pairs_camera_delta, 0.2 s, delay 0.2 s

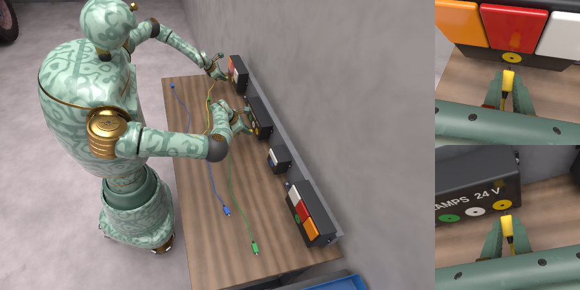R 149 -68 1147, 66 37 65, 20 75 -63, 16. L 43 -402 1424, 61 24 75, 23 85 -47, 16. Base. Camera 886, 6 -65 -76

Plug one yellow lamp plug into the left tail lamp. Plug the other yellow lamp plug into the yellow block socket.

R: position x=+4 y=+4 z=+5 rotation rx=+0.0 ry=-0.6 rz=-1.0 grip=-16 | L: position x=+3 y=+3 z=+5 rotation rx=+0.1 ry=+0.4 rz=+0.4 grip=-16 | base forward=+0 left=+0 turn_left=+0.0
